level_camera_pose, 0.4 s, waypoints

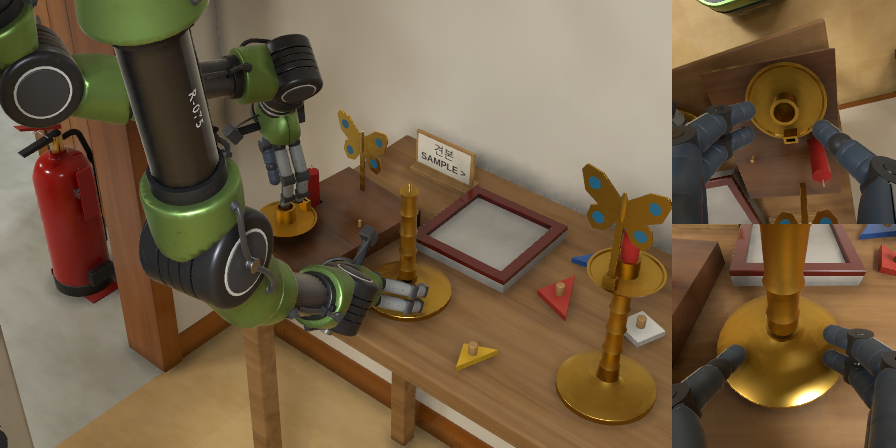R 65 1033 1215, 58 56 60, 76 -10 -64, 65, tips 0 -41 146, 12 40 146, -12 40 146. L -99 947 1354, 3 100 -6, -43 7 90, 48, tips 0 33 146, 12 -32 147, -12 -32 146. Base. Camera 1823, -1 60 80, 100 2 0
R516758554558556560576490436065t500500500i500500500m500500500 L475737588503600494457507590048t500500500i500500500m500500500 B500500500

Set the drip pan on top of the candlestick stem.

R516760554559557558576488436071t500494501m500499501 L475738588503600494457506590048m500499500
